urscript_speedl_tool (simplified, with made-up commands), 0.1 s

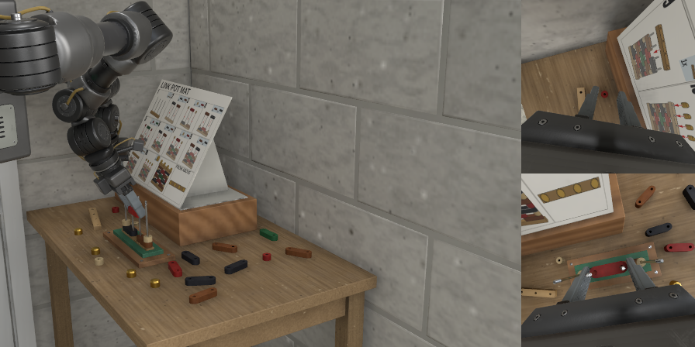R -301 487 1475, 40 88 25, 53 0 -85, 64. L -413 481 1748, -2 88 47, 100 0 4, 34. Camera 589, 0 26 96, 100 1 0

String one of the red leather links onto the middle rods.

right: speedl(in_tool([-0.057, 0.002, 0.105, 0.00, 0.00, 0.00]), a=5)
right: rq_move(132)
left: speedl(in_tool([0.000, 0.000, 0.000, 0.00, 0.00, 0.00]), a=5)
left: rq_move(177)
